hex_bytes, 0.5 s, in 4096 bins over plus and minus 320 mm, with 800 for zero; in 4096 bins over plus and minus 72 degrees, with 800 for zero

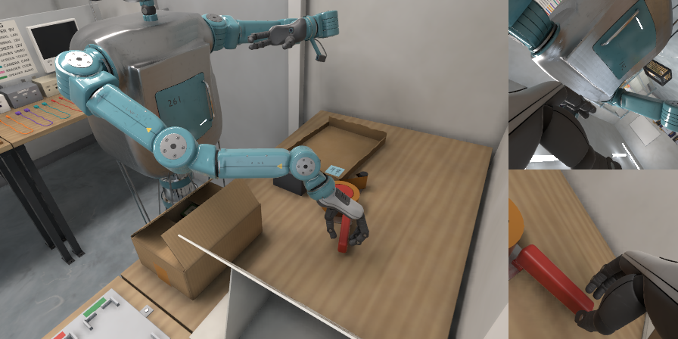R 181 590 544, -4 99 -10, 94 0 -33, 29, tips 15 25 124, 21 69 125, 4 71 125. L 26 212 882, -43 0 -90, 90 0 -43, 81, tips 15 1 124, 21 -94 127, 4 -95 126. Base. Camera 645, -4 57 82, 100 6 0

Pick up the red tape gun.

80280586B8078007FFA978008067FD800800800800800800800800800800800800282800800800800800800800800800800800800
